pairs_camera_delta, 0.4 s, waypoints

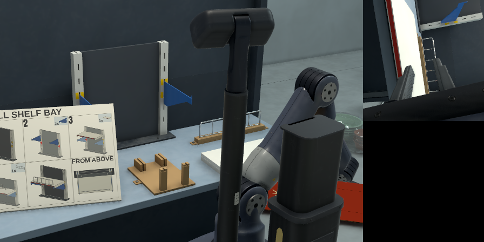R 335 112 1963, -78 -16 61, -12 -91 -39, 35. Camera 923, 2 -92 -38

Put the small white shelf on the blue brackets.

position x=+21 y=+42 z=+3 rotation rx=-2.3 ry=-0.9 rz=+7.2 grip=+3
